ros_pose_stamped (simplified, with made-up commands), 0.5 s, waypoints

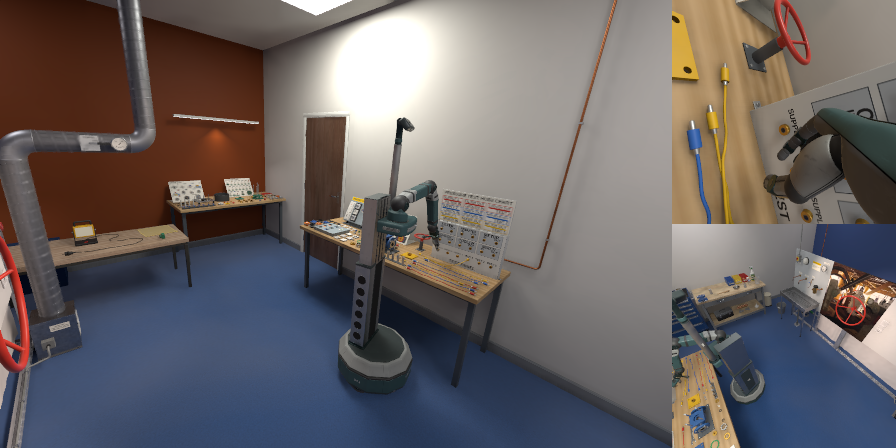R 238 562 902, 36 3 -93, -17 98 -4, 13, tips 15 27 124, 15 67 125, 6 43 74. Base. Camera 627 -1735 1711, -49 82 -28, 85 53 5
pose: {position: {x: 0.2384, y: 0.5625, z: 0.9018}, orientation: {x: -0.088, y: 0.979, z: -0.004, w: 0.185}}
gripper: {position: 0.0129}
thumb: {thumb_x: 0.0153, thumb_y: 0.0274, thumb_z: 0.1239}
index: {index_x: 0.0154, index_y: 0.0670, index_z: 0.1252}
middle: {middle_x: 0.0064, middle_y: 0.0435, middle_z: 0.0743}
base: {forward: 0.0000, left: 0.0000, turn_left: 0.000}

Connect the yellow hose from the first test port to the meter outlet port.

pose: {position: {x: 0.1687, y: 0.5857, z: 0.8983}, orientation: {x: 0.120, y: 0.991, z: 0.060, w: -0.007}}
gripper: {position: 0.0136}
thumb: {thumb_x: 0.0153, thumb_y: 0.0272, thumb_z: 0.1239}
index: {index_x: 0.0152, index_y: 0.0675, index_z: 0.1251}
middle: {middle_x: 0.0064, middle_y: 0.0436, middle_z: 0.0745}
